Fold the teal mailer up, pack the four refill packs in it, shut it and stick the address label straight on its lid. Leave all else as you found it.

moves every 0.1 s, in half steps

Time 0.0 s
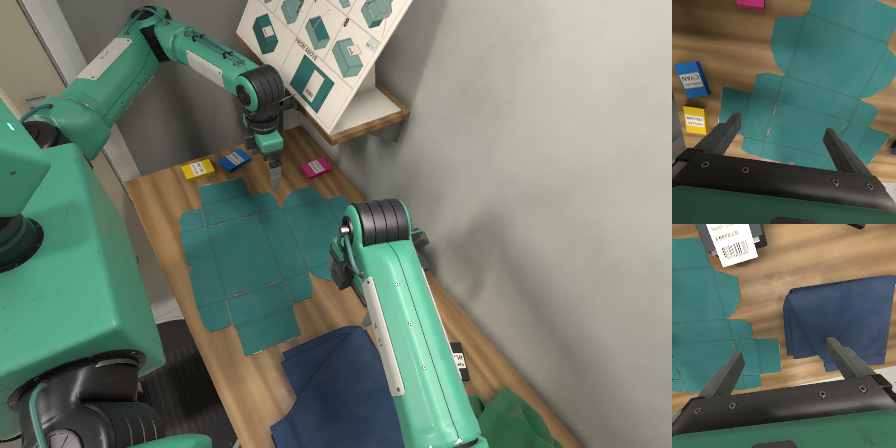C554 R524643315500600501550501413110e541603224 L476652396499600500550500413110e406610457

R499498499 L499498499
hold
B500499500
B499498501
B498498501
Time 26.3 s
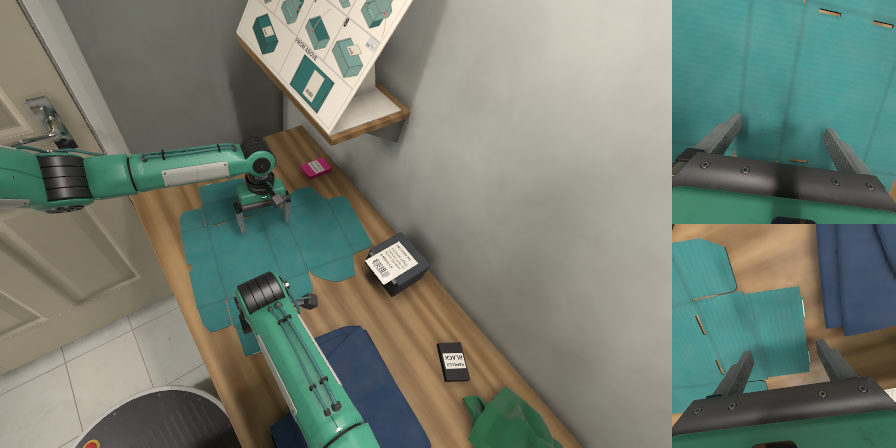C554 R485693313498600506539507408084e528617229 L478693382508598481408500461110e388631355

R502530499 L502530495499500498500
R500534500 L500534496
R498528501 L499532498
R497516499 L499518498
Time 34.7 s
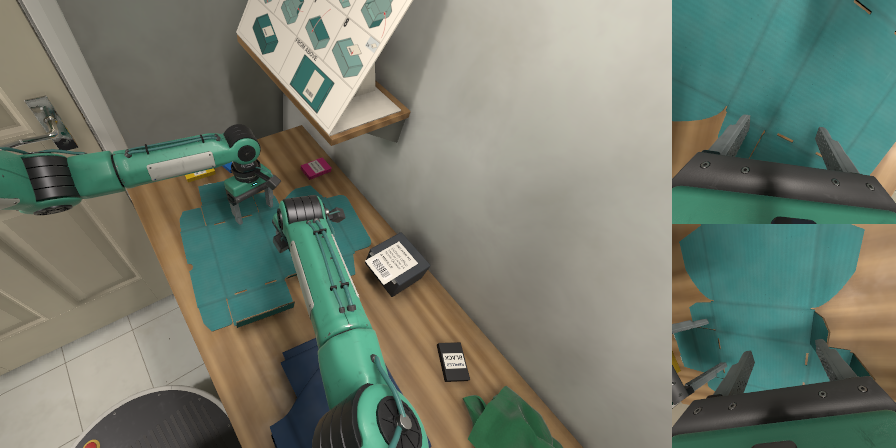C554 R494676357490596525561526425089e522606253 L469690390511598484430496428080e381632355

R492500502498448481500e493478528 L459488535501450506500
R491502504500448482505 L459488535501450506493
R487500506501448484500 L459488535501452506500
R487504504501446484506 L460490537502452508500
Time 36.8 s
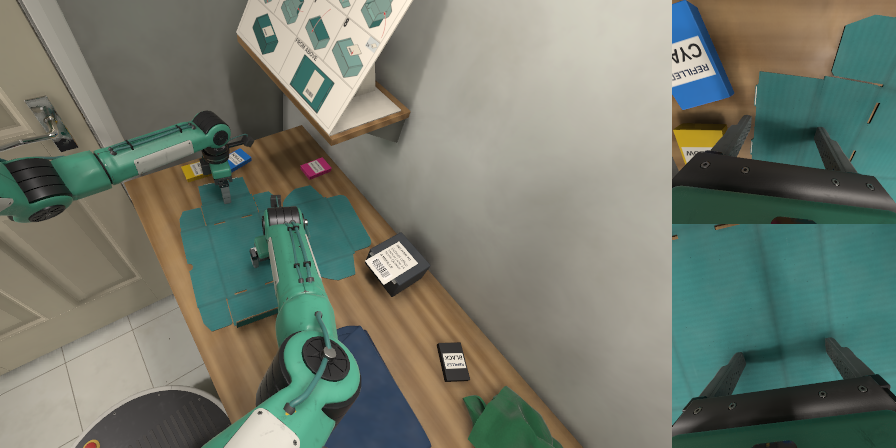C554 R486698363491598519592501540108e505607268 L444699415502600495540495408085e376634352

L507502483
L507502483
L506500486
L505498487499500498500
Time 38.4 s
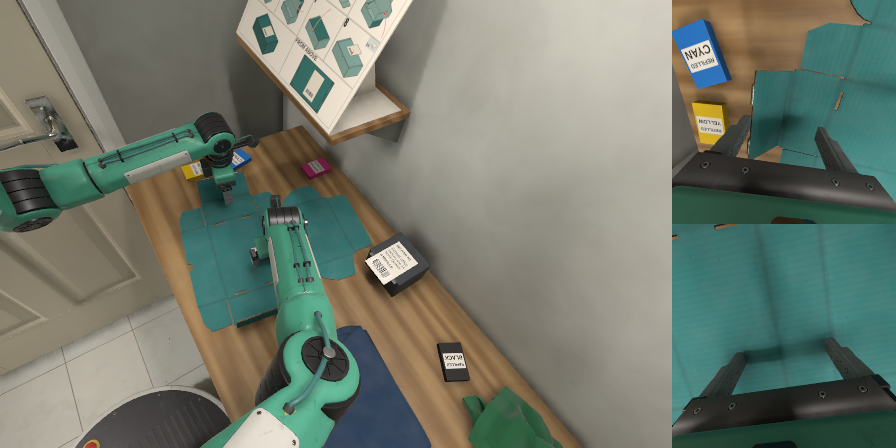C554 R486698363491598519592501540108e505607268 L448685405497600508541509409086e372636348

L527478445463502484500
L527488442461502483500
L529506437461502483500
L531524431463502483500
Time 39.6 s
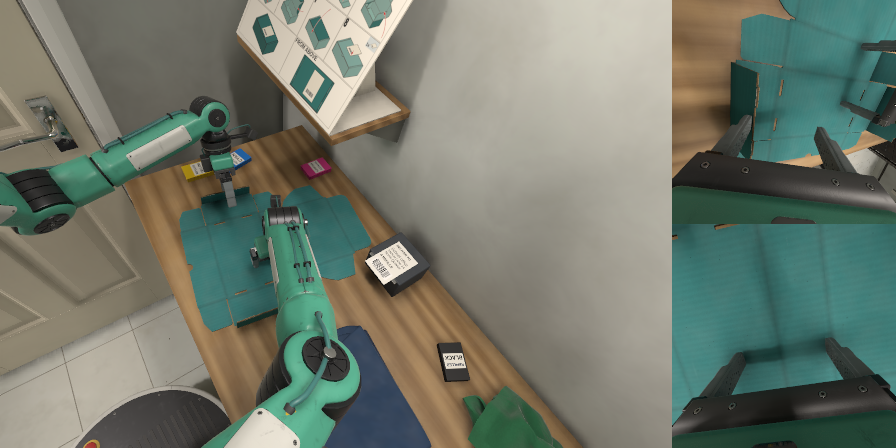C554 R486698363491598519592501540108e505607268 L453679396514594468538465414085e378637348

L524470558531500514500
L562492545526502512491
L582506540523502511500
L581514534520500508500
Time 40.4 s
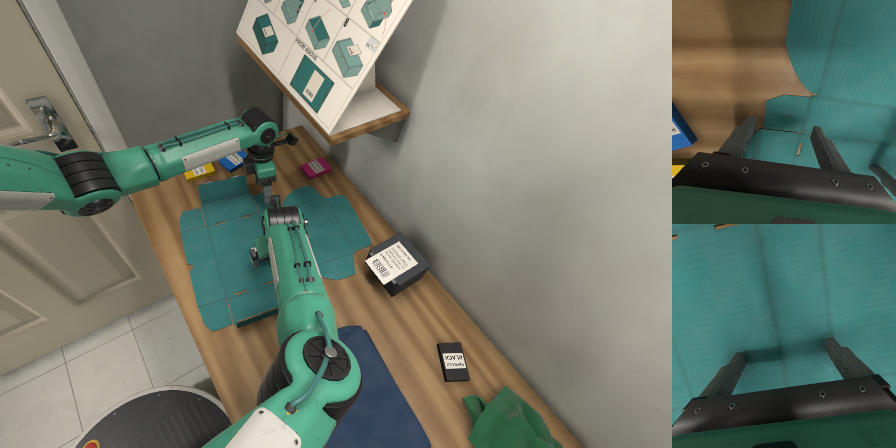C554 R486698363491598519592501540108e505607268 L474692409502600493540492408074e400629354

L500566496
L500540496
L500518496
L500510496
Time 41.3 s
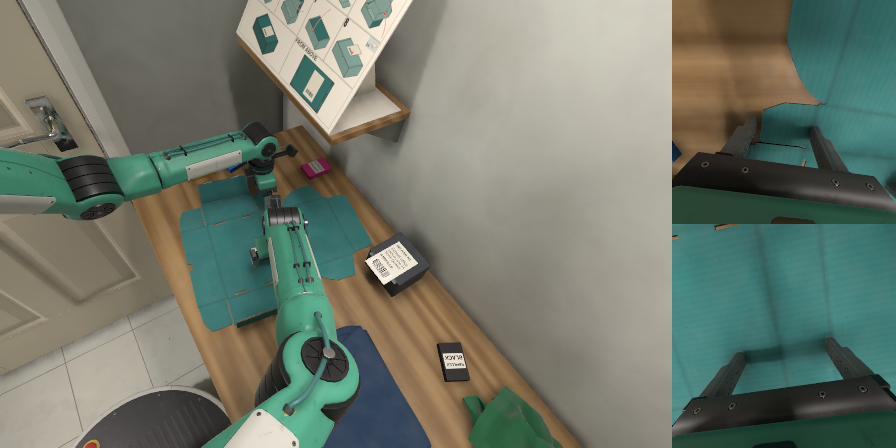C554 R486698363491598519592501540108e505607268 L474699409502600495540494408071e402629353

L505500482
L506500479
L504500485
L504498485
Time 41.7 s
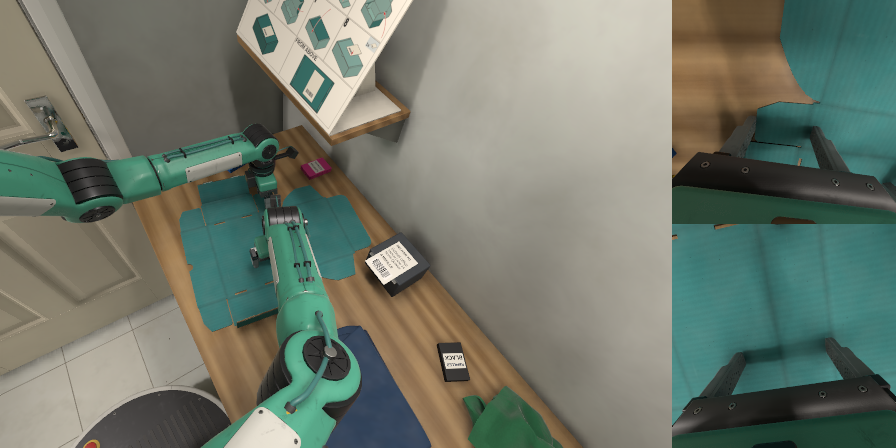C554 R486698363491598519592501540108e505607268 L475699407503600495540494408073e401630352

L504496485495500498500
L502490486491500495500
L503484488486500494500
L502480486475500490500
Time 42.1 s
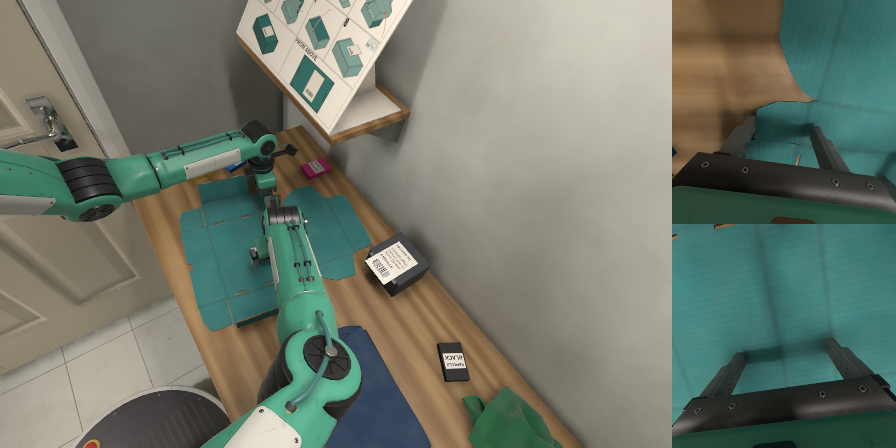C554 R486698363491598519592501540108e505607268 L475697407505599491540490409073e401630352

L502476486465498488500
L504472485462500485500
L505466482463500484500
L508464476470500488500
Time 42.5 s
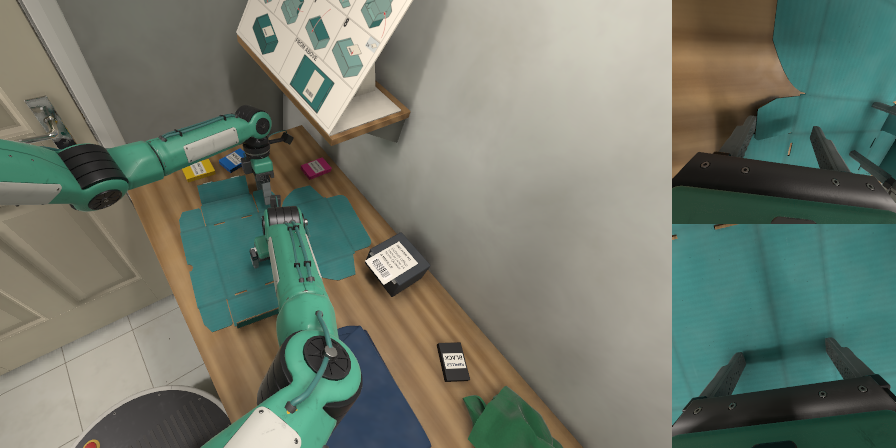C554 R486698363491598519592501540108e505607268 L475690407515594468538465414073e403626357

L512464470478500491500
L517466458484500494500
L521472447
L526484439
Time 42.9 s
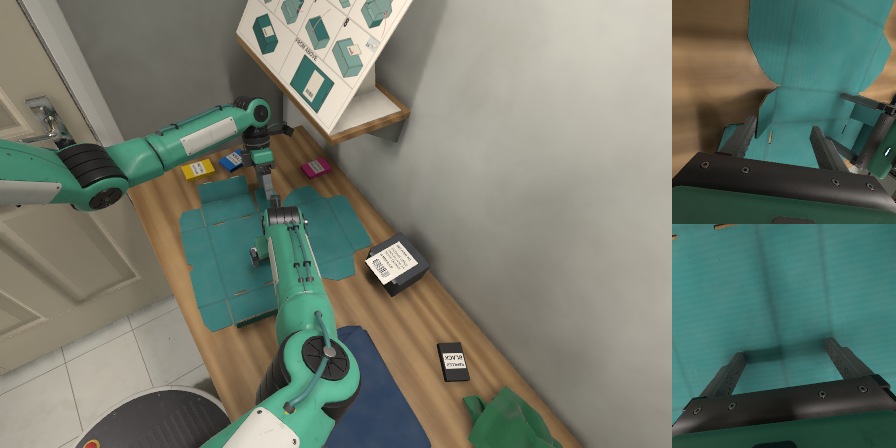C554 R486698363491598519592501540108e505607268 L477681401518590460536456418072e403627355

L526496434489502496500
L527512436486502494500
L524526439483500493500
L521538447480500492503
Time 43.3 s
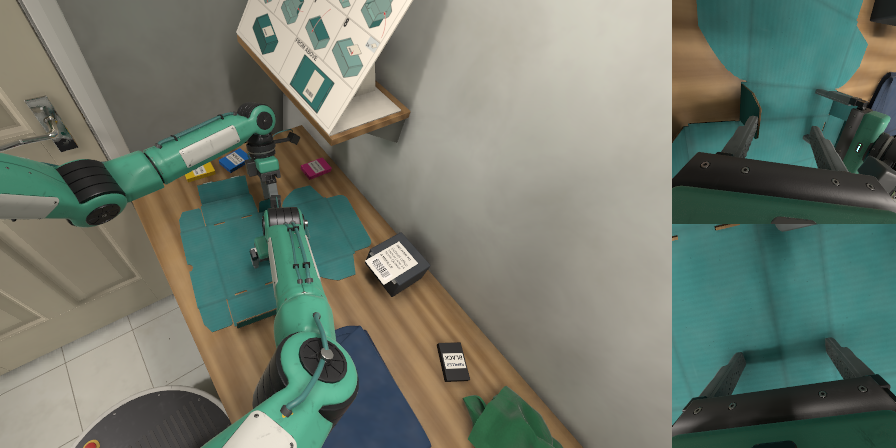C554 R486698363491598519592500540108e505607268 L482680389520587455535451420071e404631350

L517530463480500492500
L509508478488500495500
L499496494499502498500
L488478521521502507500
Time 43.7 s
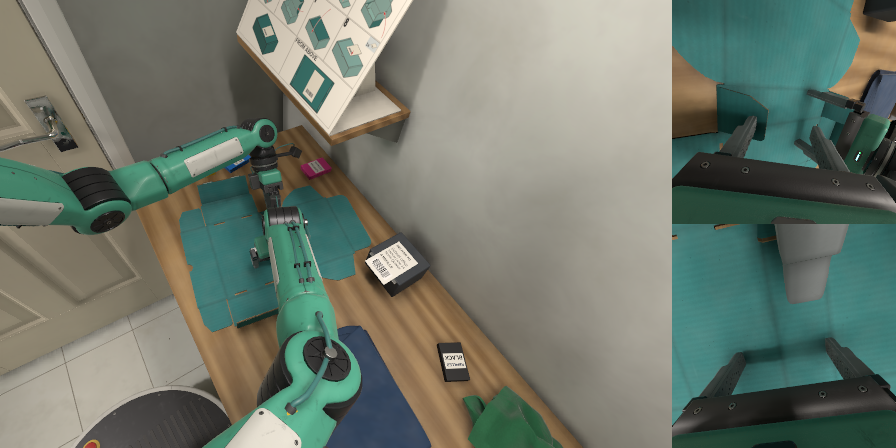C554 R486698363491598519592501540108e505607268 L485684384523582448533443424072e405632348

R501514497 L475460545542502517500
L459460544546512513500
L447470528542528504497
L436482506535540494500
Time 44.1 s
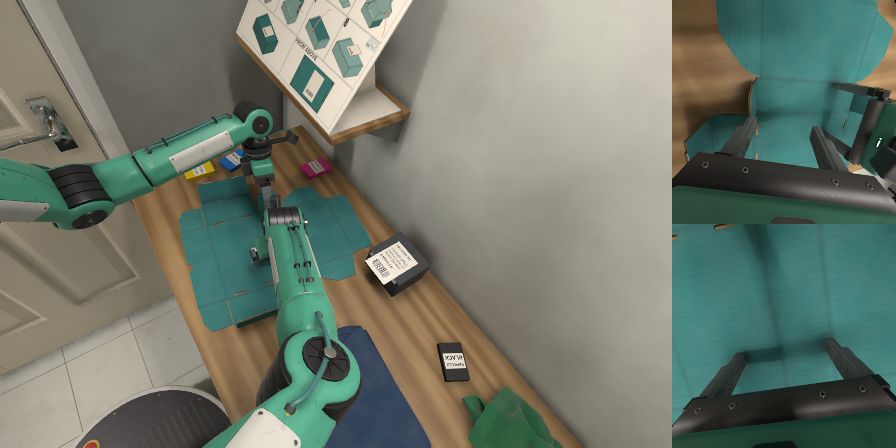C554 R486698363491598519592501540108e505607268 L476677393512596476527474408070e395633350

L432490493527548487497
L430494485523552487500
L434494483521552488500
L439502472518554491500
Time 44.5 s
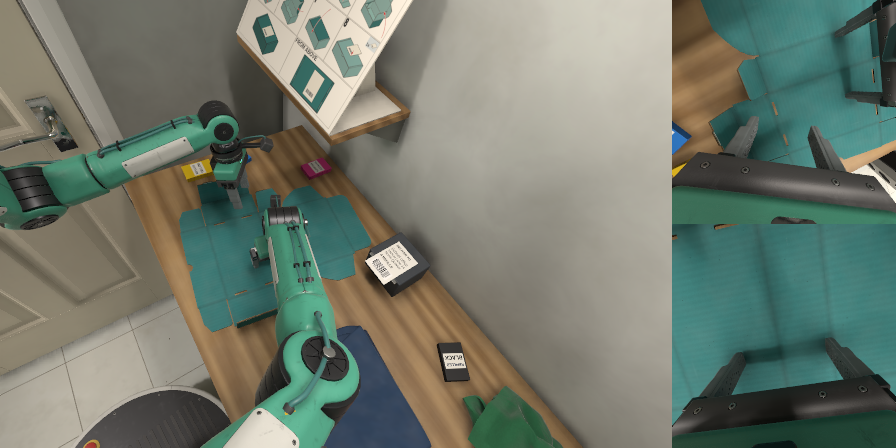C554 R486698363491598519592501540108e505607268 L461675390516598490489492401067e372636349

L446512457515556495500
L451520446513556498500e428496488
L452522439512556501500e434494488
L455524435512556503500
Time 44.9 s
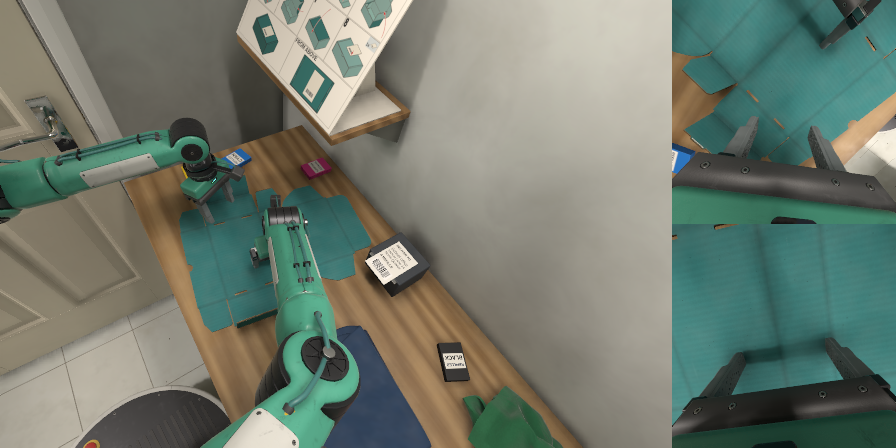C554 R486698363491598519592501540108e505607268 L449679379516599495448504415067e354634347

L456526437512556503504
L459530438511556504500
L462536441510554506513
L475558452512546510500
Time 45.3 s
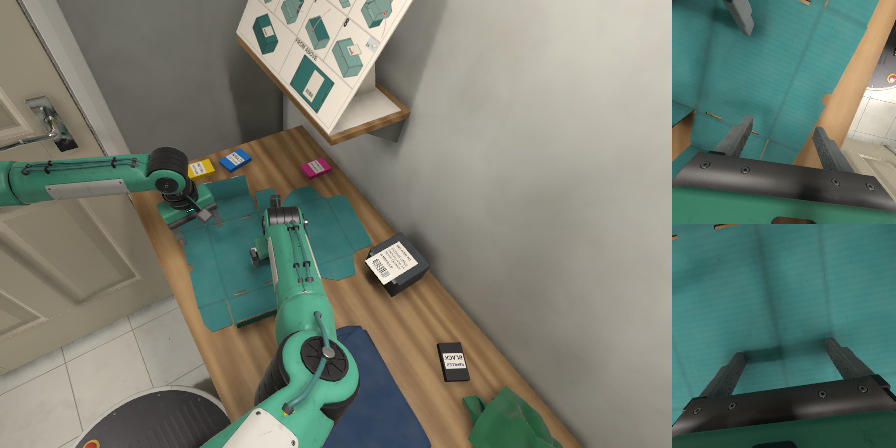C554 R486698363491598519592501540108e505607268 L440686366511599499417509445084e342630347

L489574463512536510500
L497564479506520508500
L502540495502506504500e512514488
L502518499
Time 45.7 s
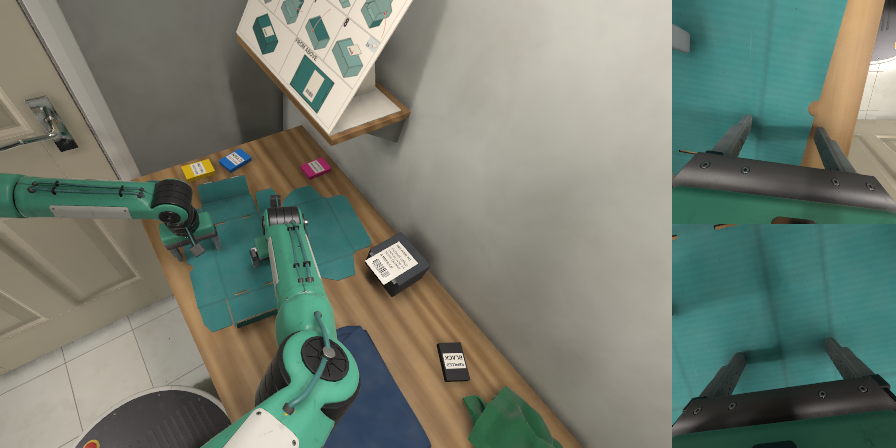C554 R486698363491598519592501540108e505607268 L439699361506600503408507460084e344632345

hold
hold
L507502501
L513502505
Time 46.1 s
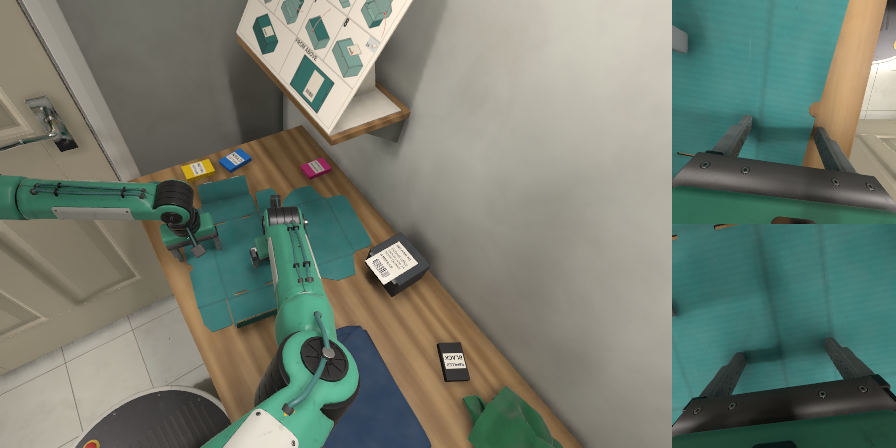C554 R486698363491598519592501540108e505607268 L439699361505600502408506460085e344632345

L519500506
L519498506
L511494504
L507492501
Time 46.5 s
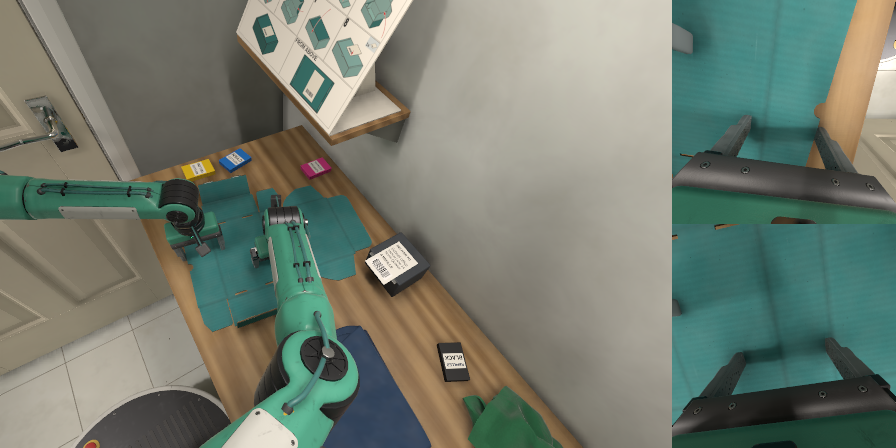C554 R487698363491598519592501540108e505607268 L441699362504600502408505460086e346633345

L501492497
L493496495
L496504495
L504508500
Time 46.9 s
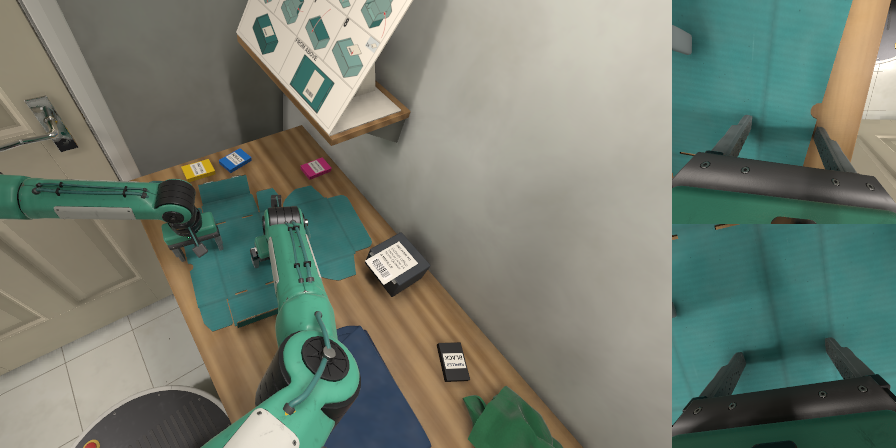C554 R487698363491598519592501540108e505607268 L440699361506600503408506460084e345632345

L511504504
L516500506
L514492506503498492500
L511480504507500483500
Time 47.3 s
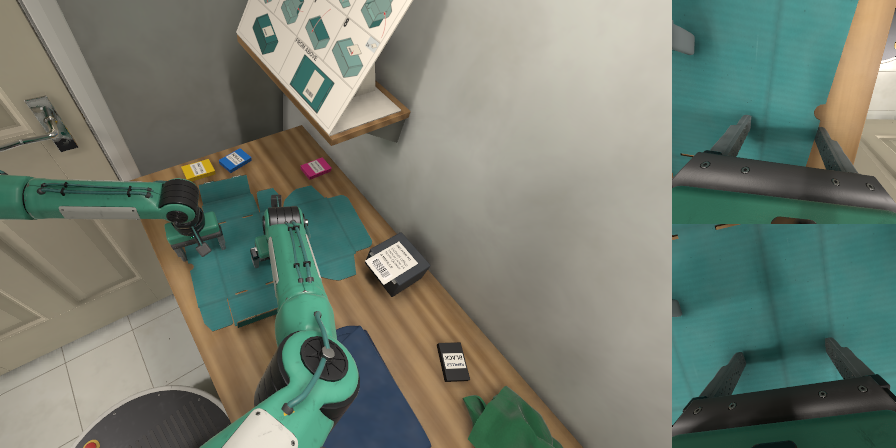C554 R487698363491598519592500540107e505607268 L441699362506600502409506460086e346633345

L510472502512500474500
R496514495502500499503 L509466500514500469500
L509462500516500464500
L512458501516500464500e447484477
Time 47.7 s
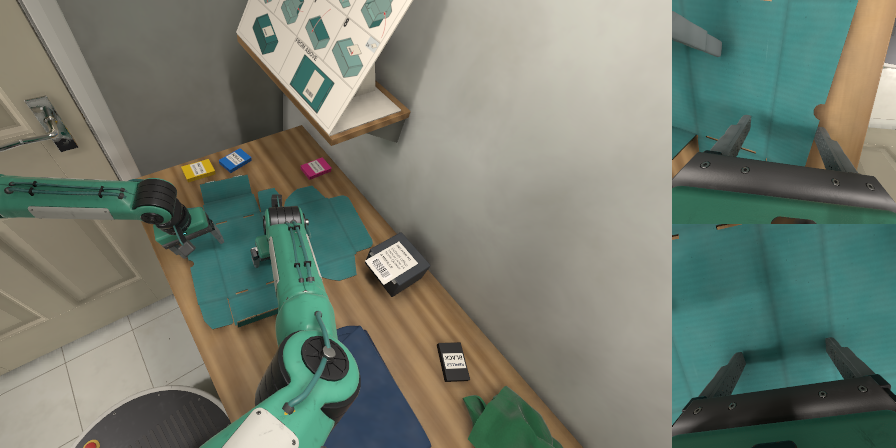C554 R487698363491598519592500540109e505607268 L441693362526596512412529462086e335629343

L517454503512500470500e463490483
L525452506509500478500e483494493
L538454510505500487500
L549460518
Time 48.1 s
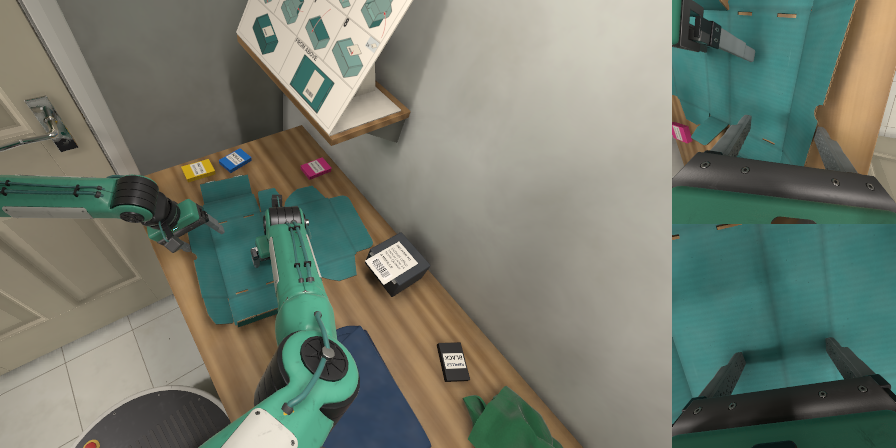C554 R487698363491598519592500540109e505607268 L445684364540590518417544464085e331628341

L555472522502500495500
L559484525503500492500
L562502527504500489500
L566520530505500487500
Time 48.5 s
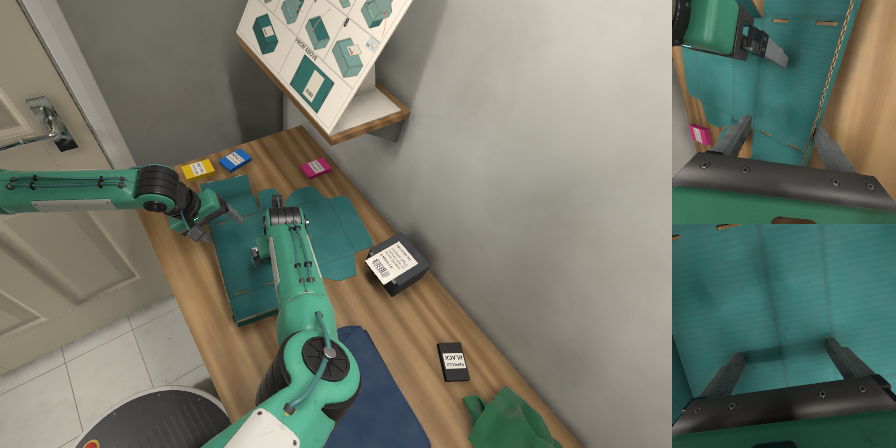C554 R487698363491598519592500540109e505607268 L457681369544588519419547465084e340631344

L559538525507500483500
L542544517507500483500e524526473
L520532508505500488500e512518479
L506522504503500496500
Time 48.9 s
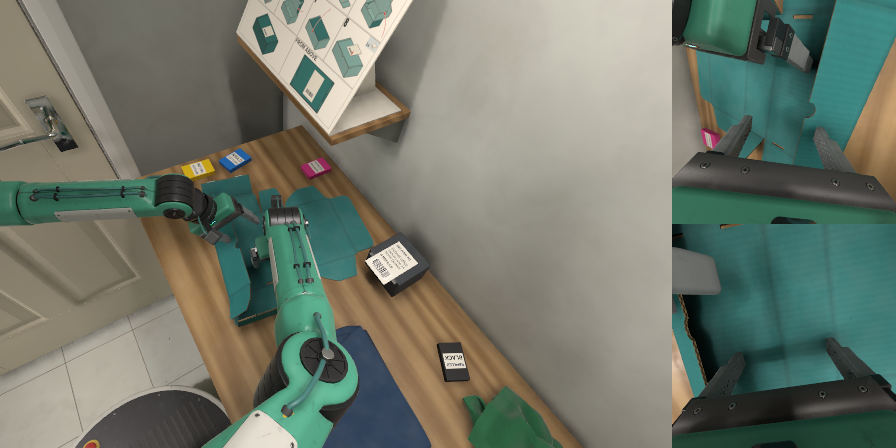C554 R487698363491598520592500540108e505607268 L465686372551583522424556467083e346635341

L483492493500498504500
L453460481496498511495
L424450472495500512500
L408460471495500512472
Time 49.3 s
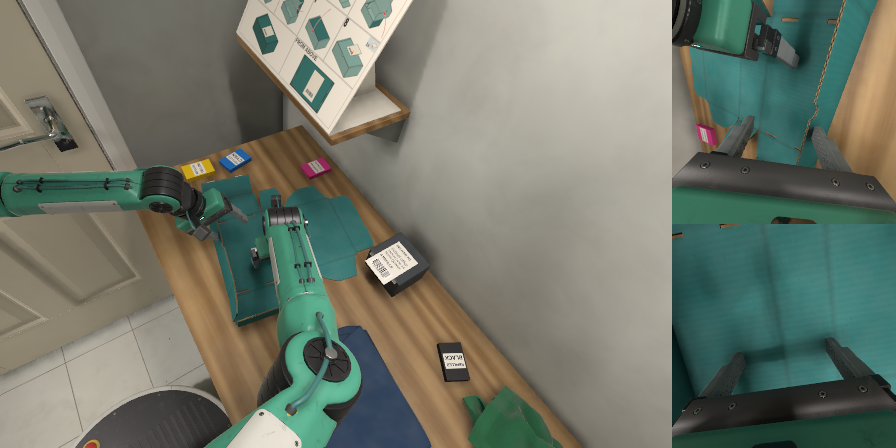C554 R487698363491598519592501540108e505607268 L456680369545587520420549465078e339631344

L402480486495500509500e422450505
L403496507495500509465
L406508521496500511500
L412518534496500511471
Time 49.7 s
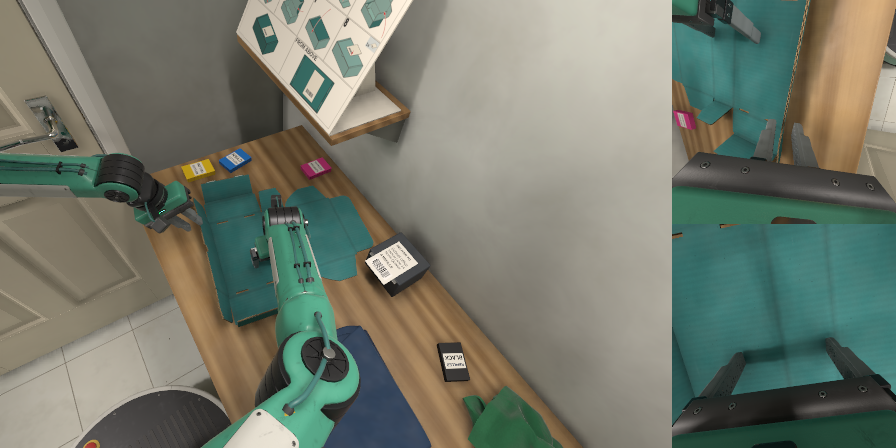C554 R487698363491598519592501540108e505607268 L435679370538591517417542463022e322618346

L429536550495500512500e469456519
L450554562495500512500e498482519
L484568563496500511500e531516514
L513570554497500508500e553538508
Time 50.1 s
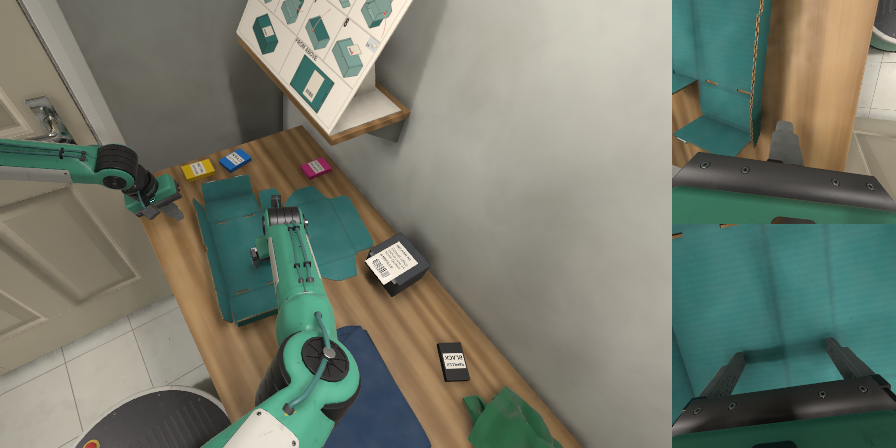C554 R487698363491598519592500540108e505607268 L424690383531594513414534462000e321614350

L516544528498500505500
L505514506
hold
hold
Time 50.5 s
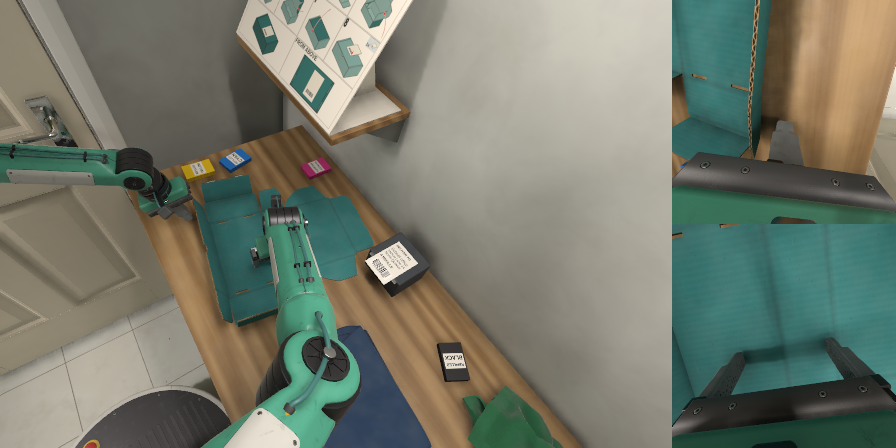C554 R487698363491598519592501540108e505607268 L426696386529595512413531462000e325617350

L514502524
L528506549501502502500
L535504545
L535500530
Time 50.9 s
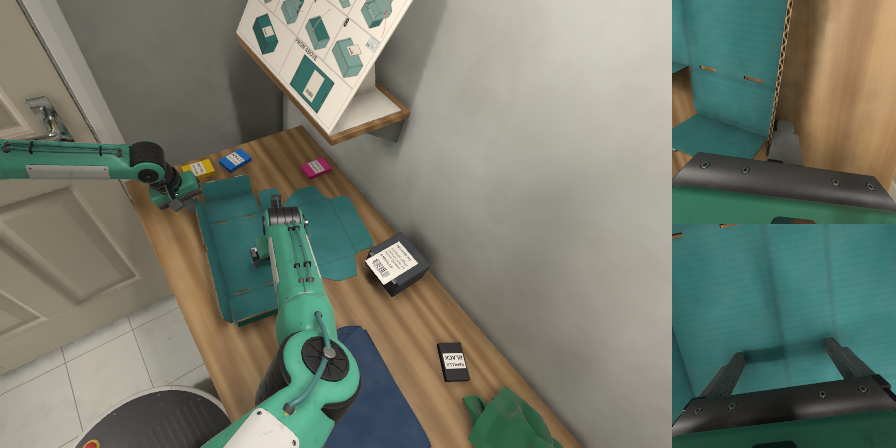C554 R487698363491598519592501540109e505607268 L431697394528595512412531463000e332619353

L536498518
L539500512
L542500504
L545498496
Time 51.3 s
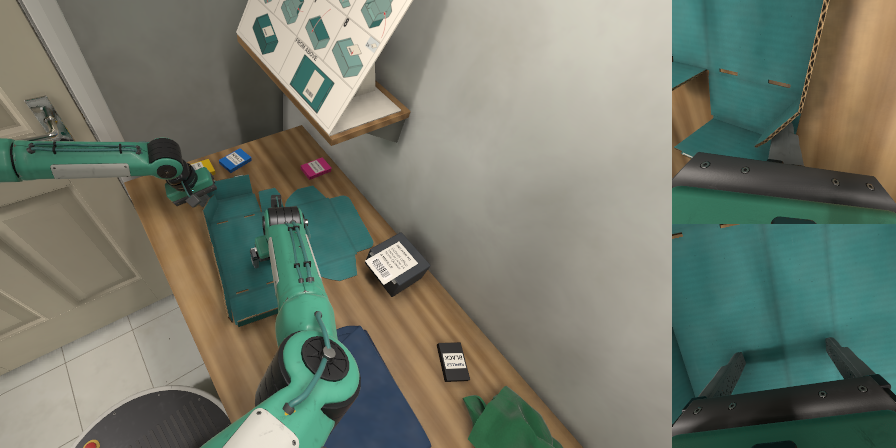C554 R487698363491598519592501540109e505607268 L439697397528595512412531463000e340623355

L544498485
L541500475
L534500470
L528500466e520520486
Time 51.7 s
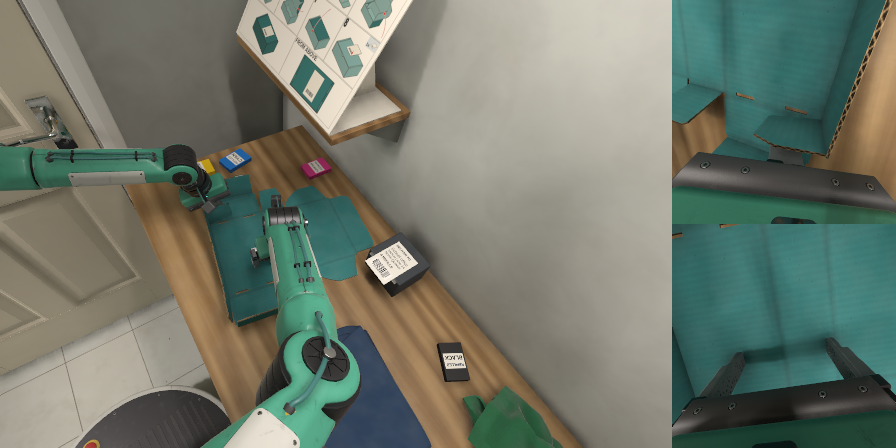C554 R487698363491598519592501540109e505607268 L448697392528595512412531463000e346627354

L520498468
L516498463
L509500464
L504500467
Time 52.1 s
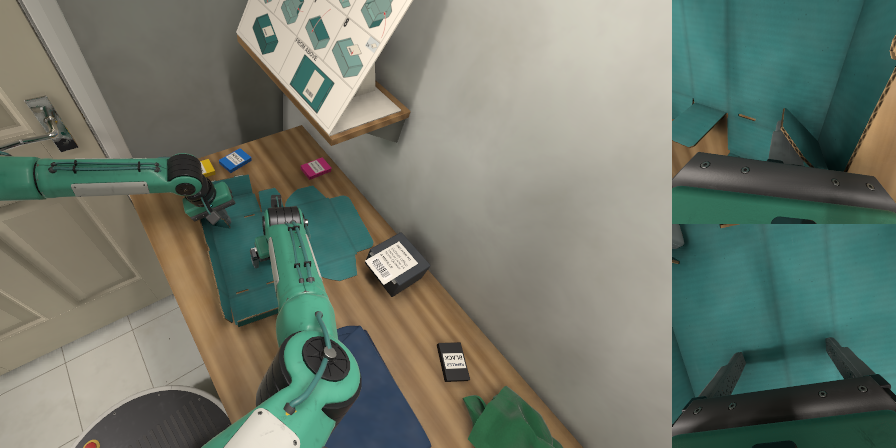C554 R487698363491598519592501540109e505607268 L452697385528595512412531463000e348629351

L500500478
L497498495
L493486526
L485470552
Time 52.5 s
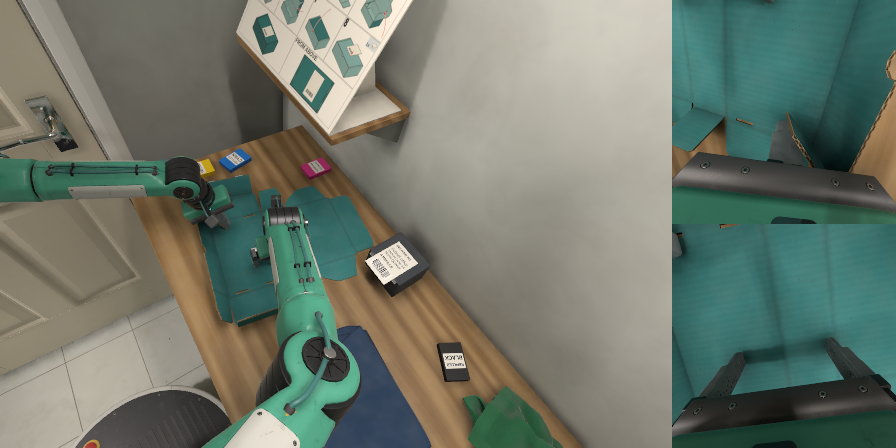C554 R487698363491598519592501540109e505607268 L451696385528595512412531463000e347629351

L474456557
R498508496 L467450547499496498500
R498470496 L476448527494480496500
R498428496502504499490e544466494 L487450511489462496500e493502495
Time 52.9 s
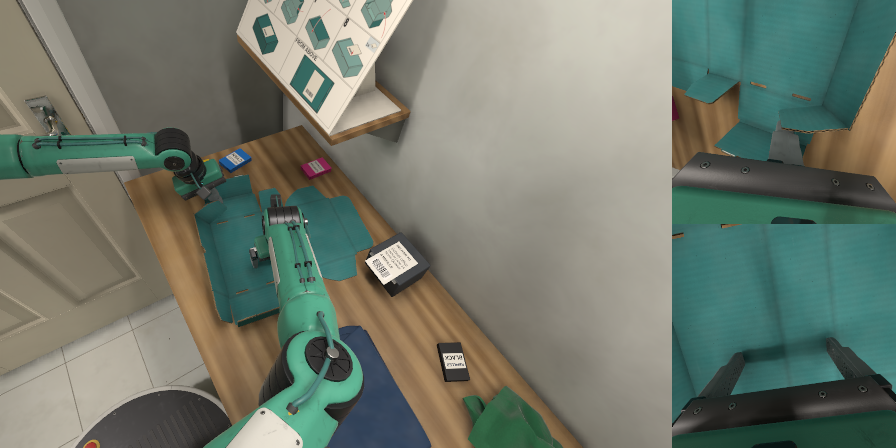C554 R486696363491598519592501540110e507606267 L445686395529595512415531457000e342623356

R496408491502518499500e554456492 L495454498487454495500
R489418481502536499474 L499460494487454495510
R481442476502548499500 L505468493486454498507
R479462475504554498484 L509478491484454499500
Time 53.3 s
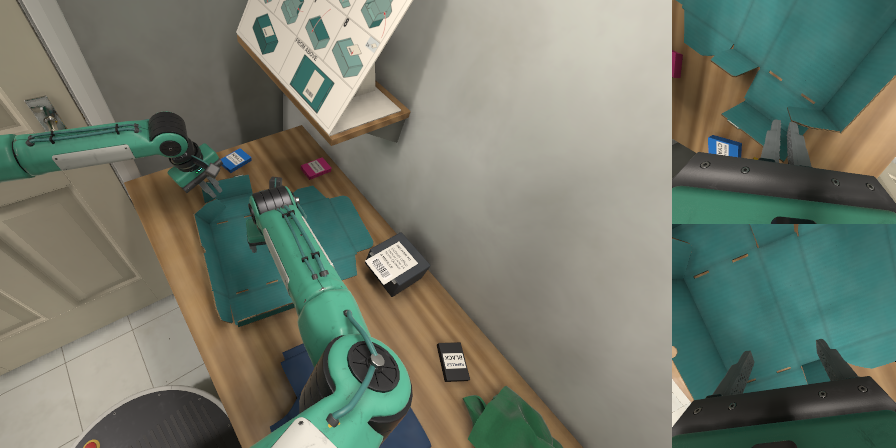C554 R484679360497598522599499517084e518599264 L445678395527596511437526427005e343626354

R479474475504556498500 L518490487483454502504
R479478470502556499485 L523496482482454504509
R472482460503556501500e501508493 L525500479482454504500
R463486451504556500485 L527500478482456504505
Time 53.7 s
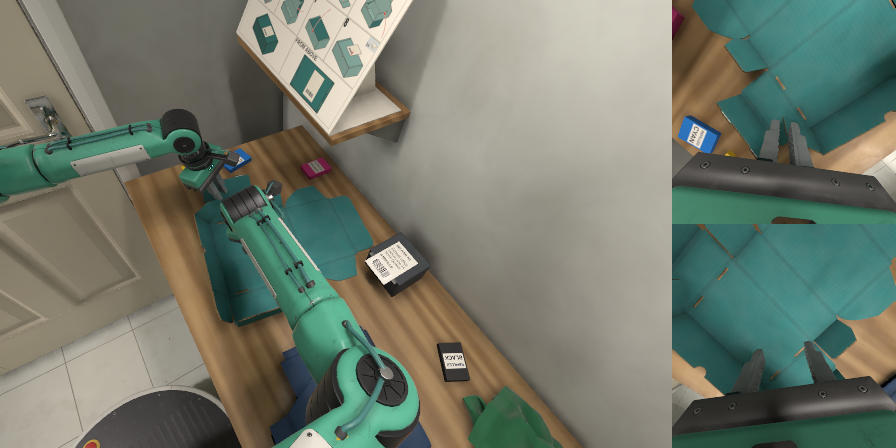C554 R479674353508597523597498474053e519600261 L450676392521597506466513407013e352631351

R448492439504556498500 L527500478482456504500
R438498428502556499485 L525500479482454504505
R436500422502556499500e478542486 L524502477480454505500
R435502421502558499486e473542486 L527502478482456504504
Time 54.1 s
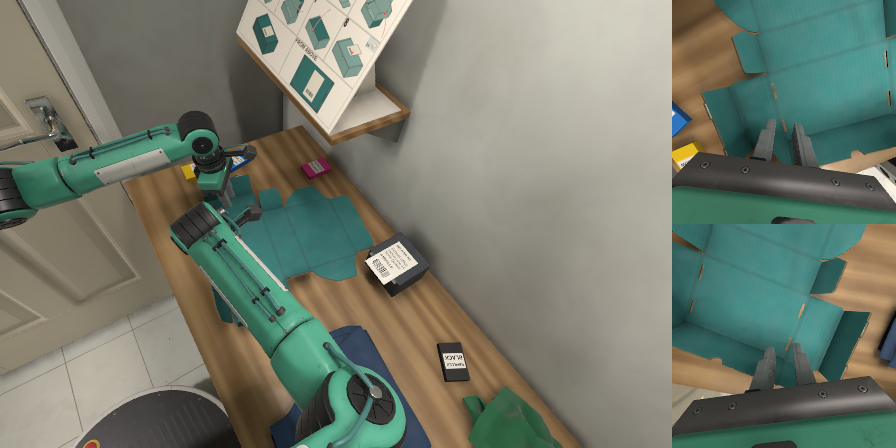C554 R466673338518597519577498436023e516608258 L456677388517599498500498400023e363636347

R433502421502558499500e466548485 L530504479482456504500
R434506423504554498492e459550484 L527512478481458502503
R441526433504544498500e456550483 L522536481486464503500
R450552448505532496500 L515560486490474503500
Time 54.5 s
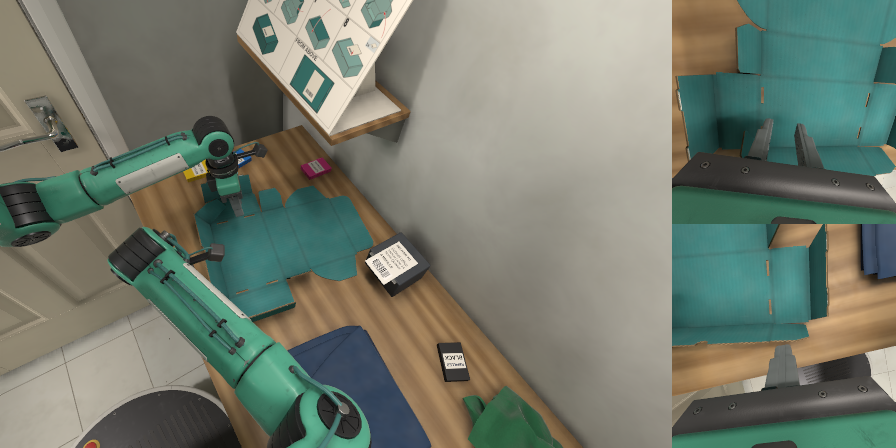C554 R452676322525596513546500411000e508619254 L462681384516598489531485406030e373640342

R476578474502516495500 L507578492494488501500
R502588495501504497500 L501580497
R518562505e494508492 L499558498
R525532506e507498497 L499530498
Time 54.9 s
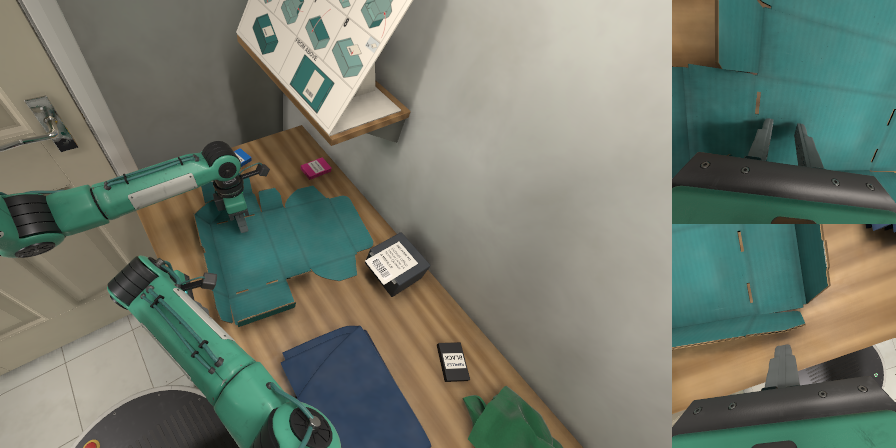C554 R451693320529595512539500408000e502625251 L463697383516598487537482409030e376642338

R527518505e510496497 L499518498
R527514505500500500500 L498520496
R532508502 L498520496500500500500
R536504500
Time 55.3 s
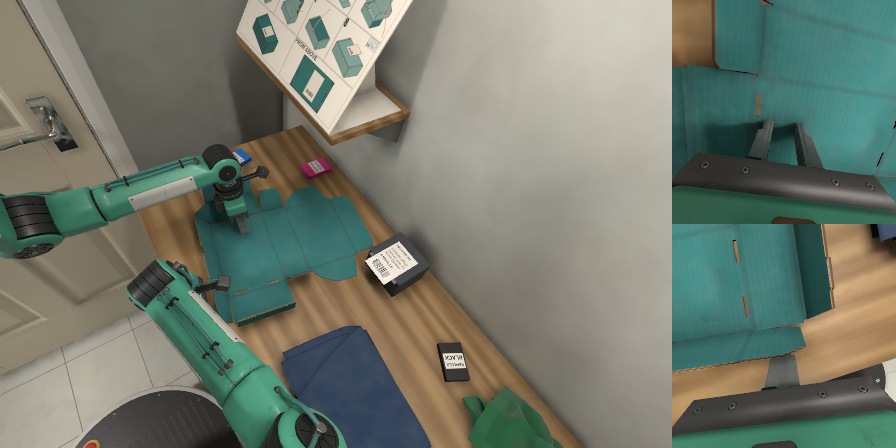C554 R457696321529595512539500408000e505624249 L463698383516598489537483408029e376642338

R539500503 L498520496
R541498507
R542498513
R538500519e515486504
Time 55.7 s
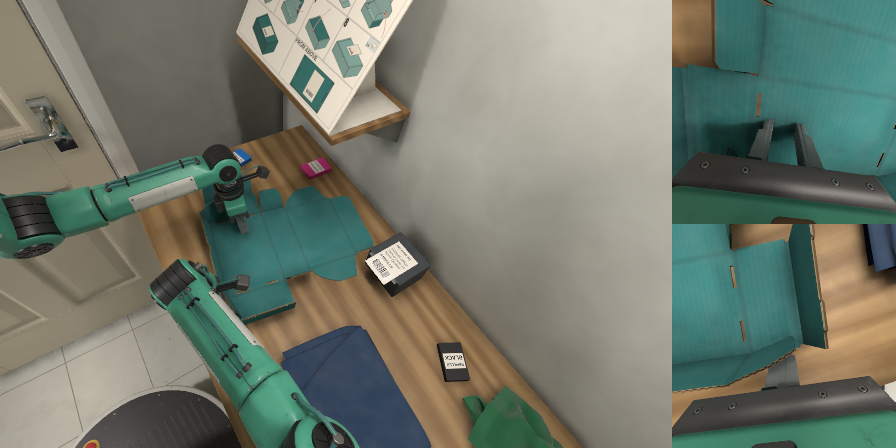C554 R466696323528595512540500408000e509623247 L463698383516598489537484408029e376642338

R533500526e508486512
R528500535e502488517
R521498543
R511498546
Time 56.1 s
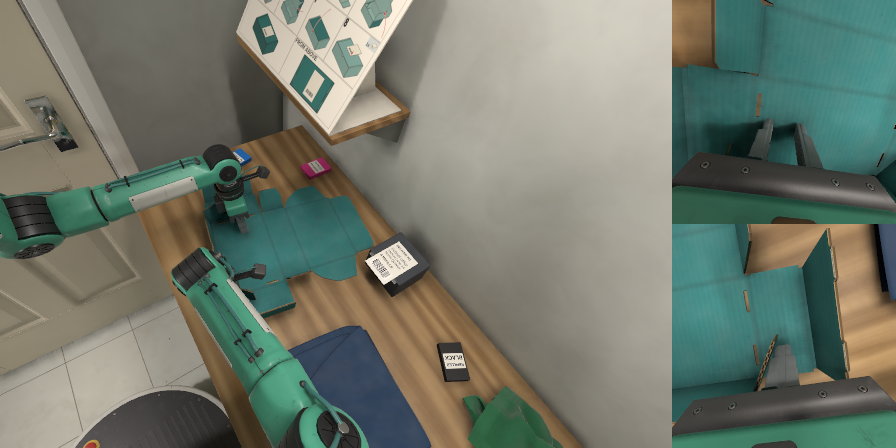C554 R472696330528595512539500408000e509620251 L463698383516598489537484409029e376642338

R504498545
R496498542
R490498538
R484498535
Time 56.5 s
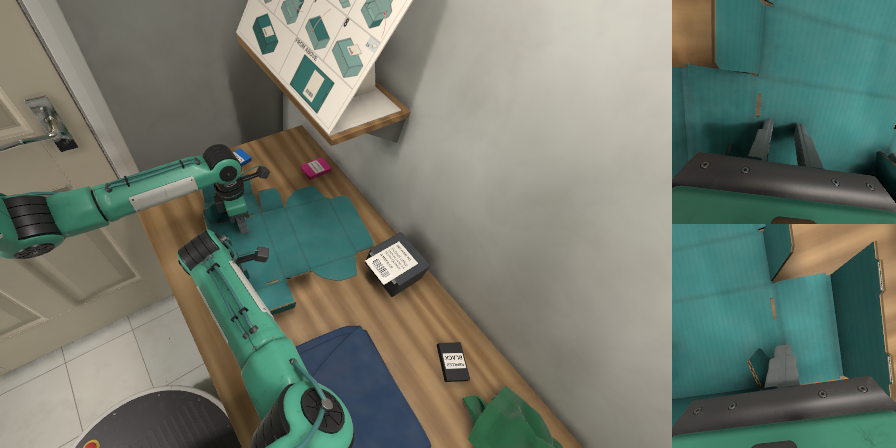C554 R472696339528595512539500408000e504619257 L463698383516598489537484409029e376642338

R481500529
R480500523
R486498513e486494516
R497496499e503494505
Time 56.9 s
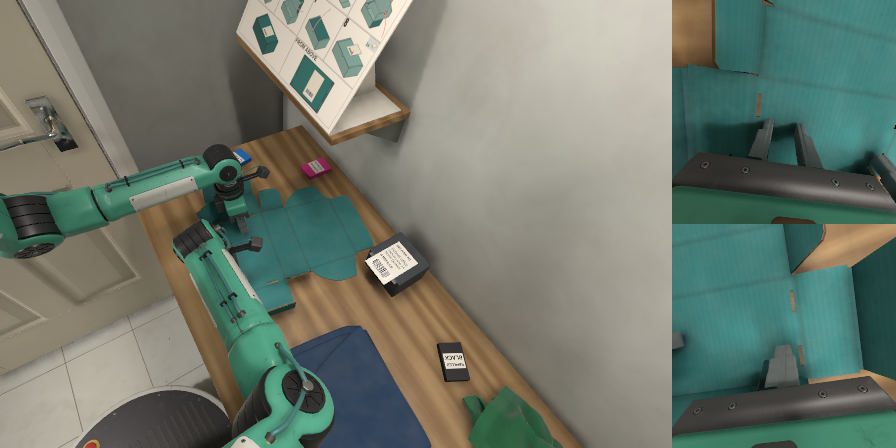C554 R468696344528595512539500408000e499618262 L463698383516598489537484409029e376642338

R515478466e540496476
R531454436e570494452
R526430434e573486453
R516420450499500503514e557480470
